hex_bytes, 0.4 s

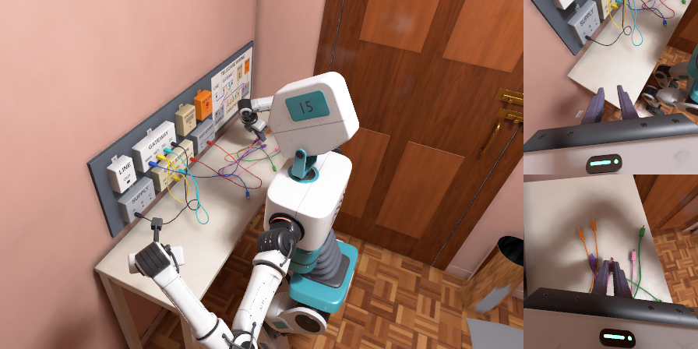R 67 1056 1481, 34 87 36, 72 0 -70, 12. L -233 883 619, -15 81 57, 97 0 25, 31. Base. Camera 1117, 4 66 75, 100 -6 0

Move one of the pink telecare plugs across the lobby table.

7C15C57B89D48124CEFFF800800800800800800C25800800800
